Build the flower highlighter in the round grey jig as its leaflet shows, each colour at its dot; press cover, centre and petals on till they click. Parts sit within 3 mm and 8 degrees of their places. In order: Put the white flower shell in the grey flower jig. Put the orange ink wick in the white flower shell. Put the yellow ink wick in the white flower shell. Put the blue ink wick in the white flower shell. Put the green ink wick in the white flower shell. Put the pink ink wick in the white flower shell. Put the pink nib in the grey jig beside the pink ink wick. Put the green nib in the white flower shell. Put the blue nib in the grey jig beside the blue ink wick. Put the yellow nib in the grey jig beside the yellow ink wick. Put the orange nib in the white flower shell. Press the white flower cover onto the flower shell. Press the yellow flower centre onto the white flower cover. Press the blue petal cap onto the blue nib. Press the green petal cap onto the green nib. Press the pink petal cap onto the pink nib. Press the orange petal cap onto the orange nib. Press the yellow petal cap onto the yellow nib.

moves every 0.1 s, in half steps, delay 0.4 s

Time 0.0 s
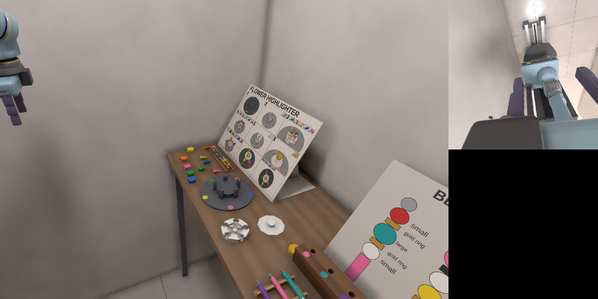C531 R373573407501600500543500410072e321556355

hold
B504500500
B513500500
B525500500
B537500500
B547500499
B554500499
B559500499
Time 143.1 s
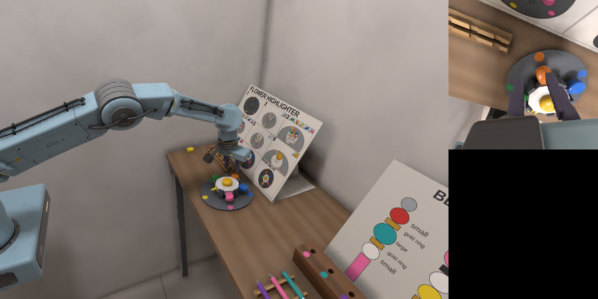C531 R506636449507599513584501445031e438559399

R438500585512524503500
R436500585510524503500
R436508583510524503500
R438518581512522505500
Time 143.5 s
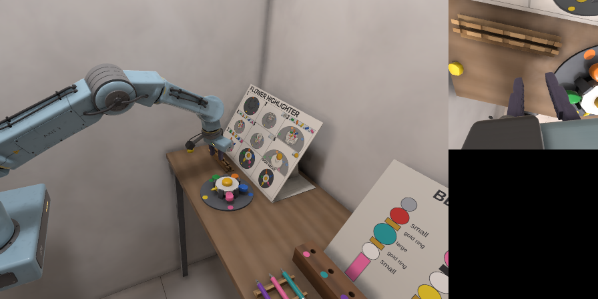C531 R492636468508598520572508431031e432554407

R447524570510520505500
R458528555506516504500
R473520536504510502500
R487510519504504500500
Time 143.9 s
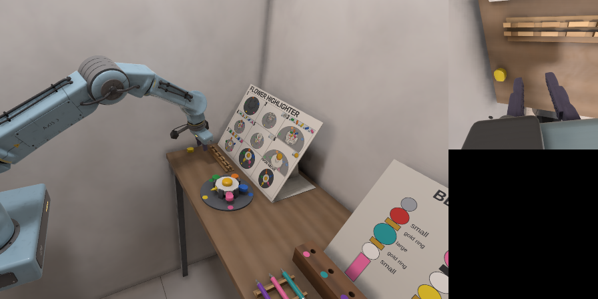C531 R479636484510596526560515421031e426553415

R496504506502502500500
hold
hold
hold
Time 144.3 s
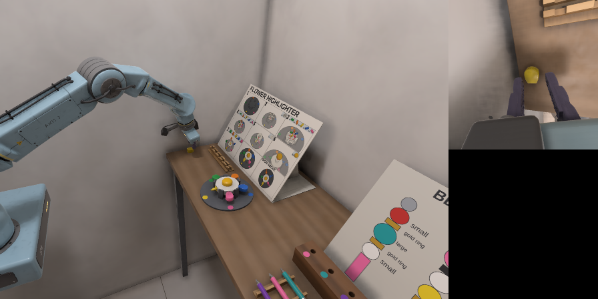C531 R469642496510595530549521416031e421555423

hold
R500506498500498500500
R500512498
R500516498500498500500
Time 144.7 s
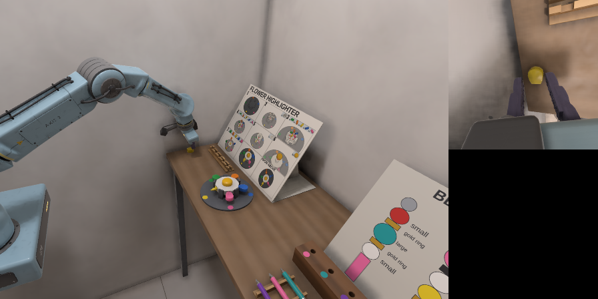C531 R469642497511595531548522415031e421556424

R500518500
R500516500
R500514500
R502512498
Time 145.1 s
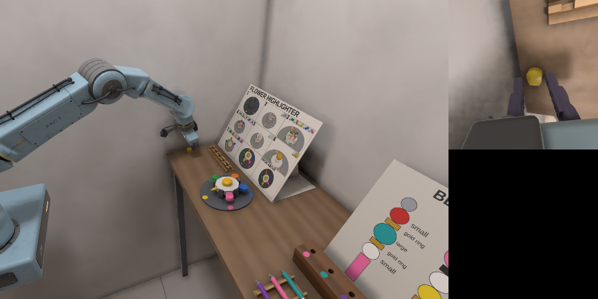C531 R469644497510595531550522416031e422557424

R502510496500500502487
hold
R500502500500500500500
hold
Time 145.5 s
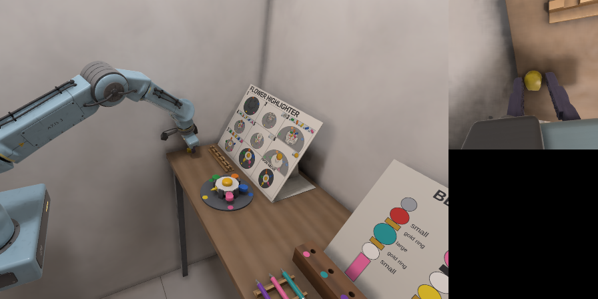C531 R469647497510595531550522416031e422558424

R500498500
R500490500500500500491
R500480498500504500500
R503466484498518506500
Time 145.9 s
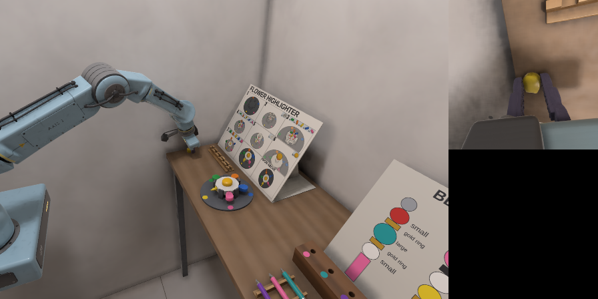C531 R469648496510595531550522416024e423559424

R508458467497534514500
R516468443494560523500
R521486424490584527500e495474484
R522496414488596529500
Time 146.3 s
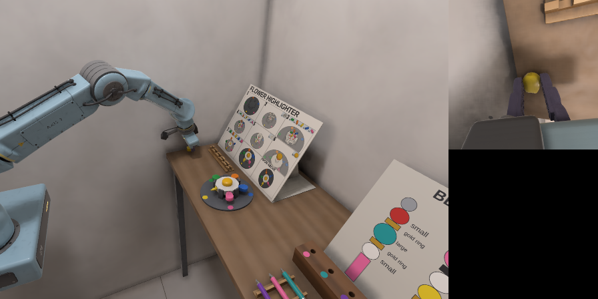C531 R469644495510595530544523413024e422556423

R524498410486600527500
R522500412484600523500
R522500410481602519500
R523500408481602513500
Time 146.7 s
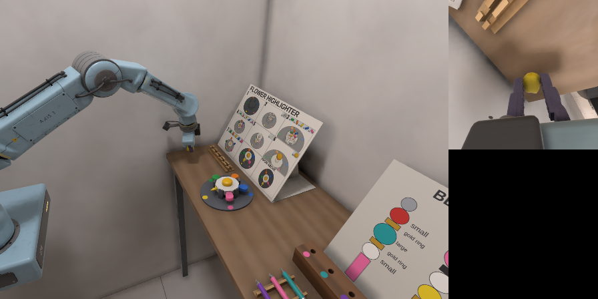C531 R473639482507598521494521402024e421551420

R522500410481602509500
R522500412478600508500
R522502410478602504500
R522502412476600498500
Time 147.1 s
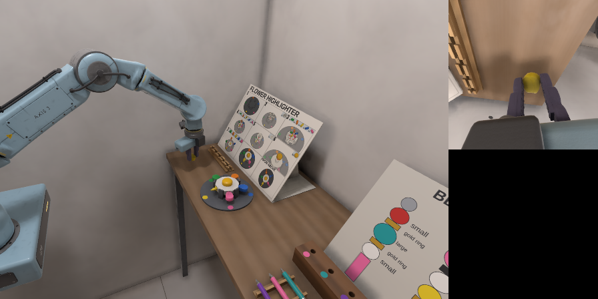C531 R478639462501600505425504434024e419548420

R522500412474600496500
R524500412473600492500
R522500414473596488500
R518506420475586486500
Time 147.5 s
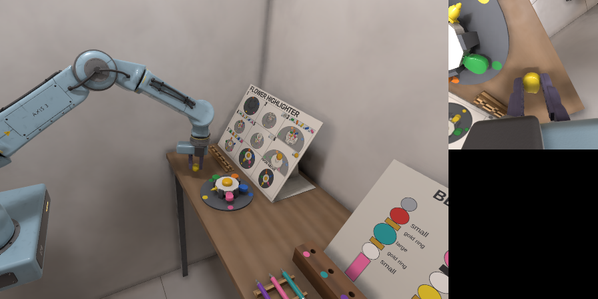C531 R483639440495599489401497516024e418550422

R517514435477572488500
R511514457483548491500
R505512480492522495500
R501506492498508496500
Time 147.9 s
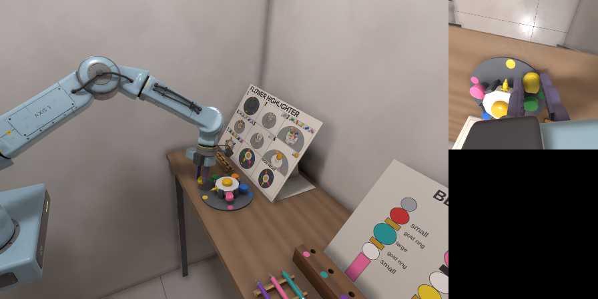C531 R488640421489596475437513577024e420557425

hold
hold
hold
R500500502500500502500
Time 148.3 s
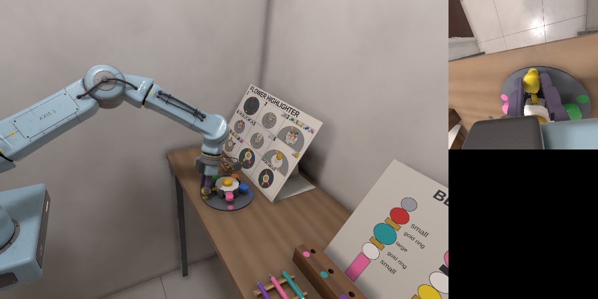C531 R490642415487595470458522588024e422561426

R500502502
R506502504
R514502505502500500500
R517500507
R517500507
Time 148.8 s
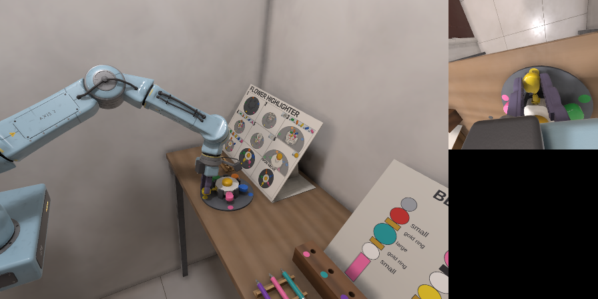C531 R490642415487595471458522588024e422562426

R515500507
R512500505
R508500503
hold
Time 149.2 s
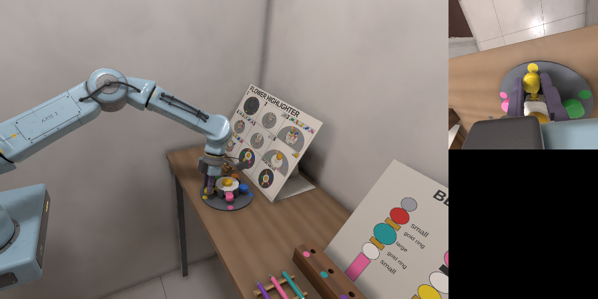C531 R492642416487595471458521589024e424563425

R506500502
hold
hold
R508500503
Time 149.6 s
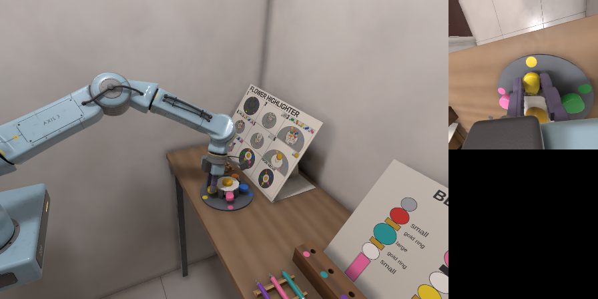C531 R495642417486595471458521588024e426566424

R510500505
hold
hold
R504500502
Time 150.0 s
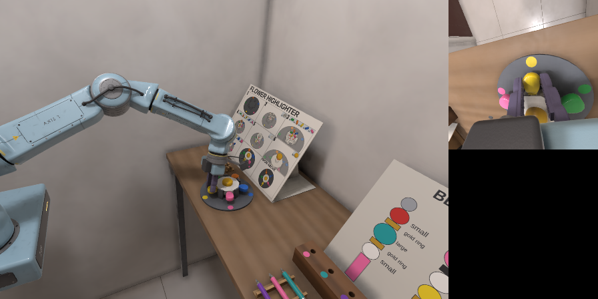C531 R495642417486595471458521588024e426566424

R500500498500500498510
R498500498500500498508
hold
hold
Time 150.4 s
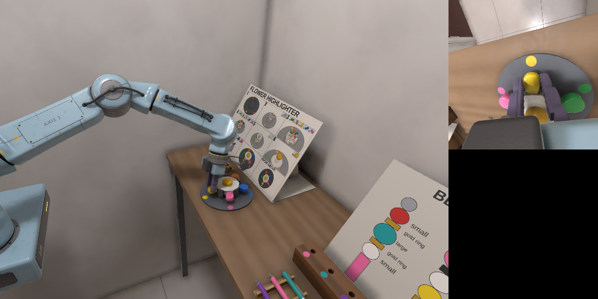C531 R495642417486595471458521588024e426566424

hold
R502498498
R504494496
R502488496
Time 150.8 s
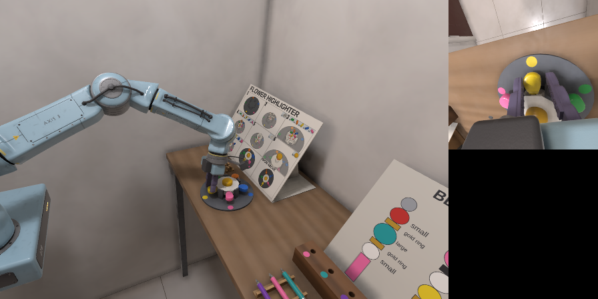C531 R495642417487595471458521588032e426566424

R500480498
R500456500
R500432500500500500518
R494416498502500500500
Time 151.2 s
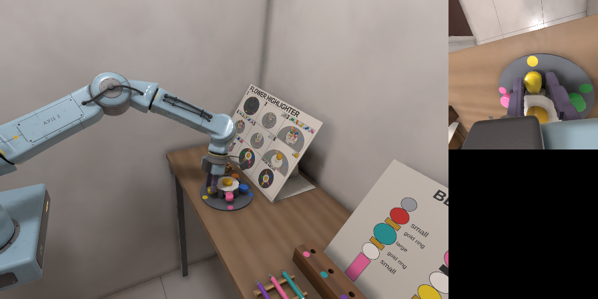C531 R495642417487595471458521588032e426565424

R488414497504500498500
R465426488512500495500
R442442478518500493500e438396480
R430464471521500490500
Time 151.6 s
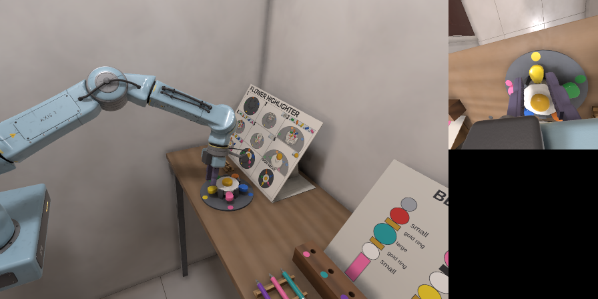C531 R495632417487595471458521588033e424560423

R426484473525502488500
R430496475523502488500
R438498476519500491500
R457500485514500495500
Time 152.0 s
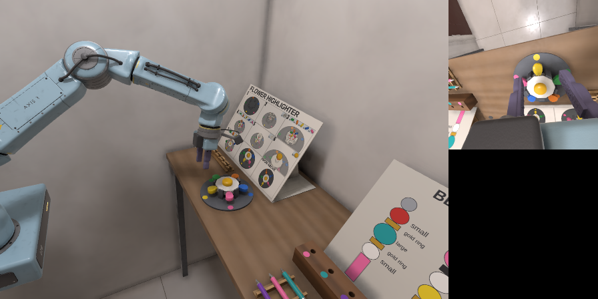C531 R487616414491597479459515590050e415542420

R477498492508500497500
R494500496
hold
hold
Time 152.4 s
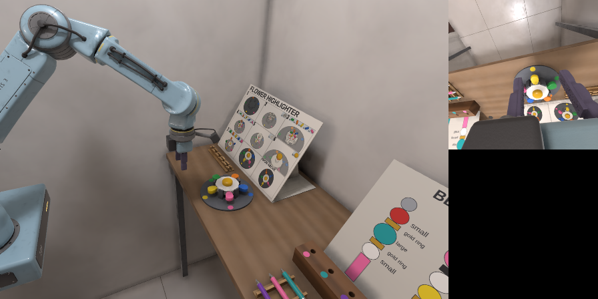C531 R472614408499600496460503591050e402525412

R500500500
hold
hold
hold
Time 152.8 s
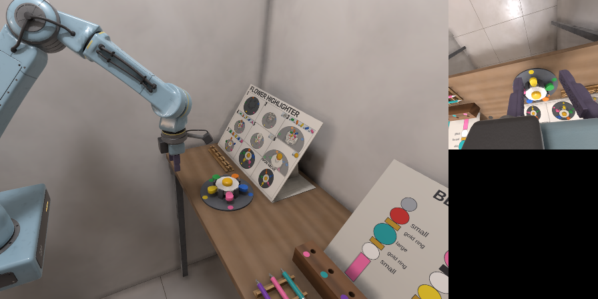C531 R469614407500600500460500591050e399522410

hold
hold
hold
hold
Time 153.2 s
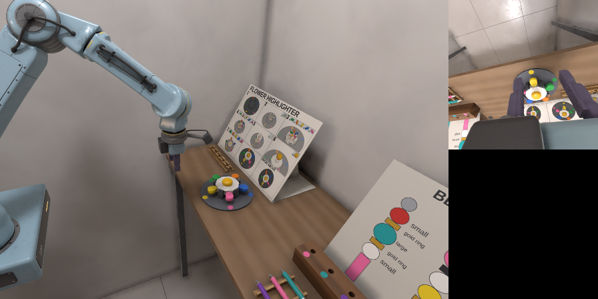C531 R469614407500600500460500591050e399522410

hold
hold
hold
hold
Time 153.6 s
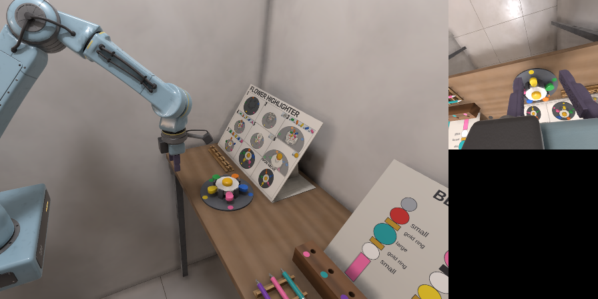C531 R469614407500600500460500591050e399522410

done
